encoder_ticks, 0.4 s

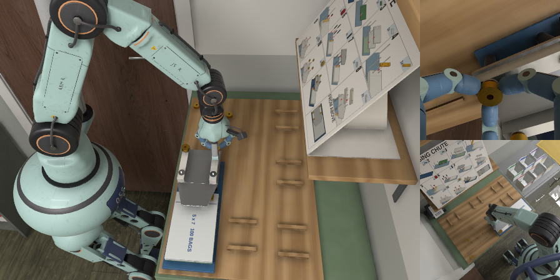R joints -12 15 121 -3 36 159, 379 86 100, 0 0 -100, -82 -58 0, 23, tips 0 -20 133, 17 9 132, -16 9 133. Torso joints 271. Base. Camera 482 -573 932, -12 64 -76, 99 11 -6
1908,2213,3426,2018,2460,3860,23,0,-20,133,17,9,132,-16,9,133,271,0,0,2048

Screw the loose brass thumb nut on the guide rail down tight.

1908,2215,3425,2019,2462,3285,26,0,-20,133,19,11,132,-18,10,132,271,0,0,2048
